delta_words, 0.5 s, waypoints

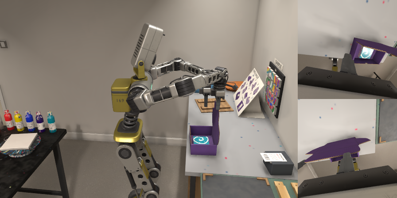R 375 671 1393, 0 100 1, -10 1 -99, 0. L 363 776 1652, -2 97 -26, -9 -26 -96, 0. Base. Camera 961, -1 40 92, 100 3 0

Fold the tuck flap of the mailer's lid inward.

R left 44 down 26 away 4 tipaway 0 L right 0 B500500500
